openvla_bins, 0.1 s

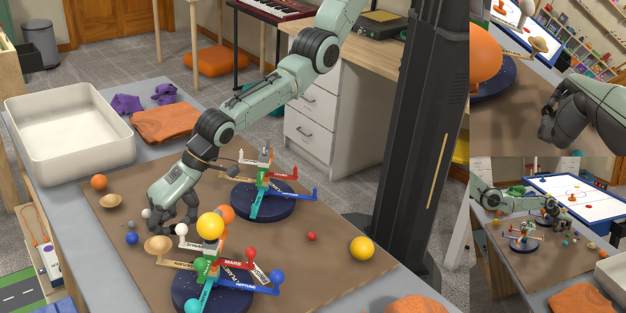R -141 173 1135, -2 85 52, -85 26 -46, 11, tips 23 35 129, 24 76 130, 8 54 78, -14 50 70. Base. Camera 1543, 0 -85 -53

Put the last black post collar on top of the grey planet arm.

129 124 126 128 130 129 0 128 128 128 128 128 128 128 128 128 128 128 128 128 128 128
